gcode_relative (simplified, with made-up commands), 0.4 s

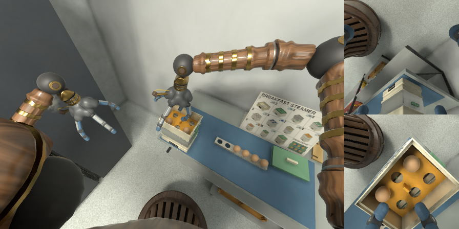R 540 100 1129, -6 8 -100, 91 -40 -8, 169, tips 0 -142 158, 140 0 160, 1 47 179, -47 0 179. L 419 478 1094, 9 -26 -96, 44 88 -20, 195, tips 0 110 179, 110 0 179, 0 -110 179, -110 0 179. Base. Camera 108 22 1691, 59 13 -79, 22 -98 0

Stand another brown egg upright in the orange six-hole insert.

T1 G91 G1 X0.3 Y-108.2 Z3.2 A-2.8 B0.6 C-2.6 S169.6
T2 G91 G1 X-0.2 Y-0.6 Z0.3
